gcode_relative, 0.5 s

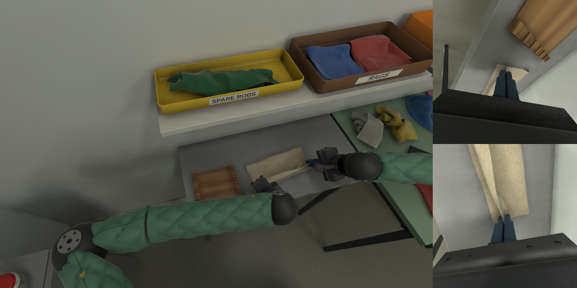R 687 -202 28, 52 20 -83, 83 12 55, 2. L 639 19 31, 58 -6 -82, 76 42 50, 2. Base. Camera 417 211 748, 52 -9 -85, -21 -98 -3

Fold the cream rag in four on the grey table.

T1 G91 G1 X-0.9 Y-0.7 Z-2.4 A0.0 B0.0 C0.0 S0.0
T2 G91 G1 X-1.5 Y-0.1 Z-1.9 A-1.7 B-0.2 C-0.3 S0.3
